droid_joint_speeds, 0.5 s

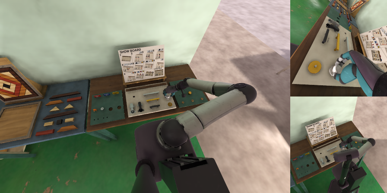R joints 75 79 49 94 -28 42 -98, 429 -171 928, -1 0 -100, 30 95 -1, 24, tips 15 26 124, 24 64 125, 5 66 124, -10 42 56, -22 41 51. Torso joints 883. Base. Head -12 60. Camera 6 137 1752, 49 -10 -87, -20 -98 0

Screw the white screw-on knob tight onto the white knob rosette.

[-0.31, -0.37, -0.48, 0.67, 0.81, -1.82, 1.10, 0.91, 0.000, 0.000, 0.000, 0.000, 0.000, 0.000, 0.000, 0.000, 0.000, 0.000, 0.000, 0.000, 0.000, 0.000, 0.000, 0.000, 0.000, 0.000, 0.000, 0.00, 0.00]
